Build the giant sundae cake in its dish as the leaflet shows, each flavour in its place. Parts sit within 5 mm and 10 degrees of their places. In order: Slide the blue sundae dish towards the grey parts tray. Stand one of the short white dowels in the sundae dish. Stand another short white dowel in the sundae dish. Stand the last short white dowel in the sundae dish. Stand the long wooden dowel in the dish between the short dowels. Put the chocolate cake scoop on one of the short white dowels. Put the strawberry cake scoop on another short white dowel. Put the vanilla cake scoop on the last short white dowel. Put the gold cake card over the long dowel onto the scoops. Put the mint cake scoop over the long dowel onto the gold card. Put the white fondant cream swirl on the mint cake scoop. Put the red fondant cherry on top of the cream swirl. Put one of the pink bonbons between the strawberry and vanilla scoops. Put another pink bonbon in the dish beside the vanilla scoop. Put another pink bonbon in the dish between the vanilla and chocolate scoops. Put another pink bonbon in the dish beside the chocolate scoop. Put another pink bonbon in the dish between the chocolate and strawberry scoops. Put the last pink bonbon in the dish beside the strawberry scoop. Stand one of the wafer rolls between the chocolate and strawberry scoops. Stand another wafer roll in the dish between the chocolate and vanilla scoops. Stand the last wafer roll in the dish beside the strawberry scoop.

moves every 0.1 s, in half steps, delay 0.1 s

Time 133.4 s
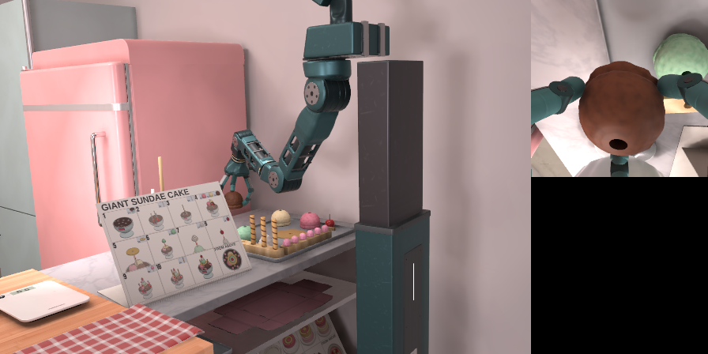C509 R464597747482598497517500401073t500457652i540523652m460523652e511569683

R435436442497494500500
R435436442498494501500
R435438442498492501500
R433440440498492501500
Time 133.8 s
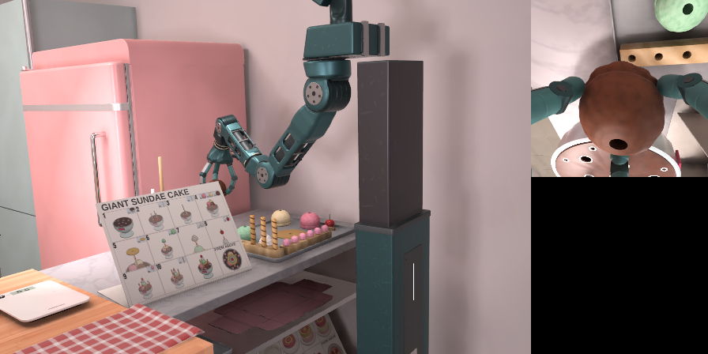C509 R450584735482598496522499402072t500457652i540523652m461523652e502565681

R432442439500492500500
R434448438500490500500
R435460436500490500500
R439474441500490500500
